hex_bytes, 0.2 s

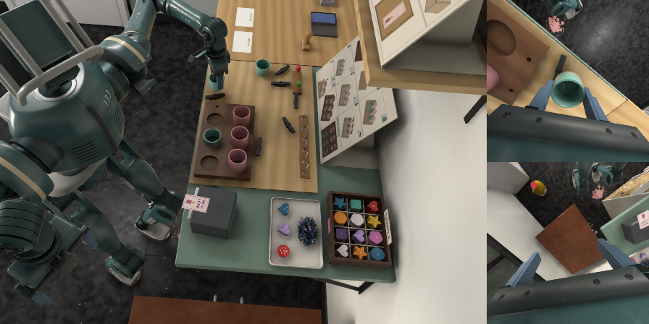R -299 715 208, 0 100 0, 48 0 88, 110. L -55 958 953, 1 100 1, -36 -1 93, 55. Base. Camera 1031, 3 84 54, 100 -4 0

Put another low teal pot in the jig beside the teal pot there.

8008008008008008000008C75FC7CB80080F7FD8EA800800800
